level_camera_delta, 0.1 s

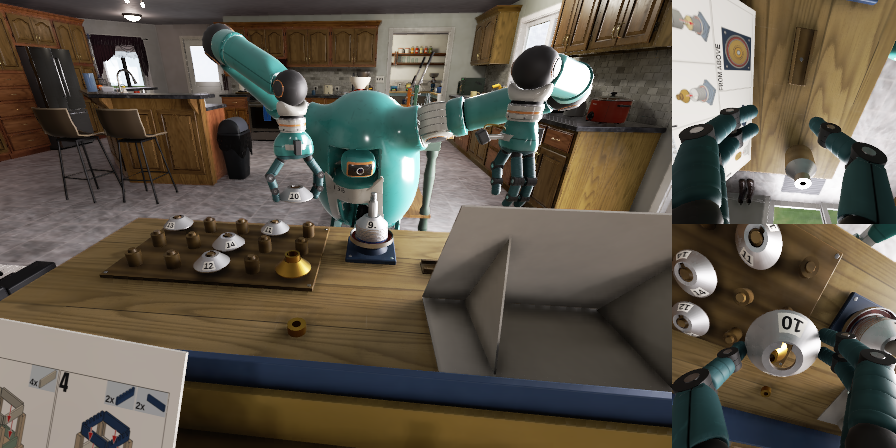R -95 258 732, 1 100 -1, 94 0 35, 77, tips 0 -49 146, 12 45 147, -12 45 147. L 350 220 626, -1 100 0, 1 0 100, 57, tips 0 37 146, 12 -37 147, -12 -37 147. Base. Camera 423, 0 42 91, 100 0 0

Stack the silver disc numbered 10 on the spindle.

R553488507500504499485t500510500i500493500m500493500 L500500500500500500499t500500500i500501500m500500500
